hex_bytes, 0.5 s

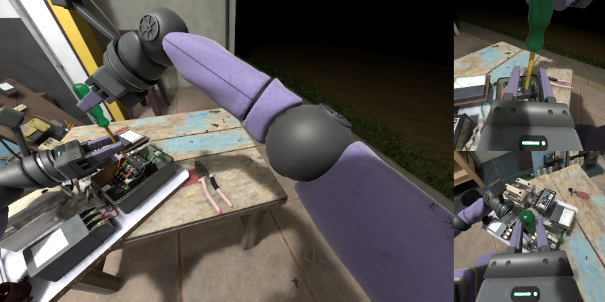R -236 116 256, -87 50 2, 3 0 100, 20. L -244 211 255, 74 0 67, 67 0 -74, 30. Camera 934, 0 68 74, 100 0 0

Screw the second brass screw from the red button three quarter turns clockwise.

800800800800800800FFF7D78077EB40F80980A8D6
